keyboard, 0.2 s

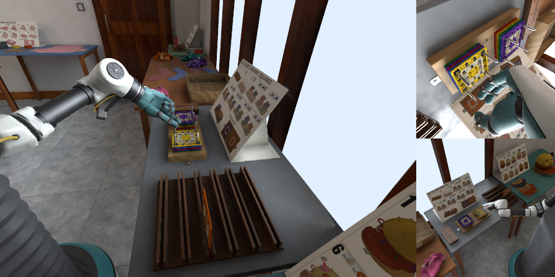R -99 307 543, 84 50 -24, -2 47 88, 20, tips 15 29 124, 24 64 125, 7 64 125, -10 40 66, -21 39 59. Base. Camera 445, 2 56 83, 100 -3 0

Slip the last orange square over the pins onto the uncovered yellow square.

> d18 r4 s43 i10 e14
